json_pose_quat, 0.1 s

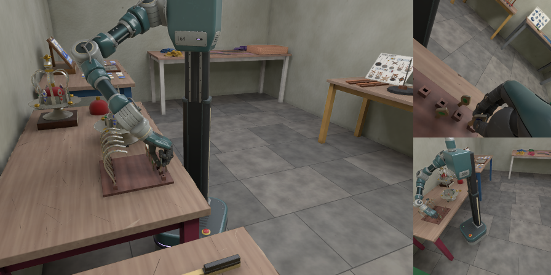R 416 -13 807, 1 -1 -100, -60 80 -2, 0, tips 15 39 124, 24 54 126, 6 54 125, -10 41 60, -21 40 54. Base. Camera 1263 328 1308, -90 -18 -40, -21 98 3
{"arm": {"position": [0.416, -0.013, 0.807], "rotation": [0.005, -0.316, 0.949, -0.007], "gripper": 0.000, "thumb": [0.015, 0.039, 0.124], "index": [0.024, 0.054, 0.126], "middle": [0.006, 0.054, 0.125], "ring": [-0.010, 0.041, 0.060], "little": [-0.021, 0.040, 0.054]}, "base": [0.000, 0.000, 0.000]}

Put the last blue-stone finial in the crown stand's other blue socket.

{"arm": {"position": [0.416, -0.013, 0.823], "rotation": [0.004, -0.316, 0.949, -0.007], "thumb": [0.017, 0.055, 0.118], "index": [0.022, 0.045, 0.122], "middle": [0.005, 0.046, 0.121], "ring": [-0.010, 0.042, 0.057], "little": [-0.021, 0.040, 0.052]}}
